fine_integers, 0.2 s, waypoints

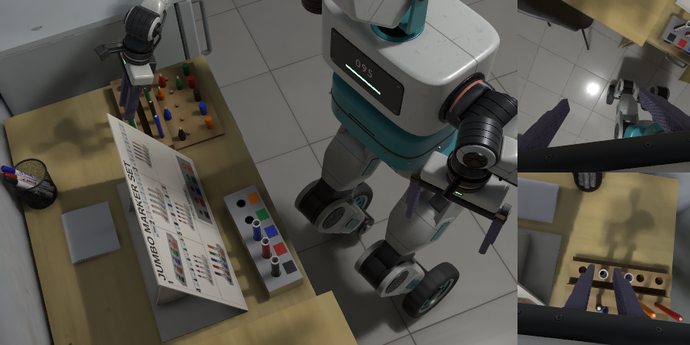R 495 -428 117, 33 -10 -94, -29 -96 0, 34. L 249 330 306, 0 0 -100, 33 -94 0, 128. Base. Camera 820 625 1398, -30 -46 -84, -79 61 -6
49521,-42828,11697,30108,-4539,5347,3370,24873,33022,30574,30937,5273,33,12800,0,0,0

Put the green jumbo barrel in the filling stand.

49469,-42788,9528,30106,-4531,5356,3370,24872,33024,30572,30936,5274,33,12800,-2,7,1
